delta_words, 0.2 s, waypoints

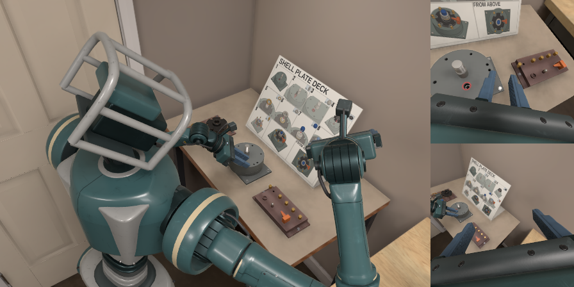R 272 533 581, 33 49 81, 91 -38 -14, 110. L 102 932 909, 77 64 1, 2 0 -100, 26. Base. Camera 1037, 0 68 73, 100 1 0

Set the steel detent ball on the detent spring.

R right 0 L right 22 down 3 near 47 cw 3 B500500500
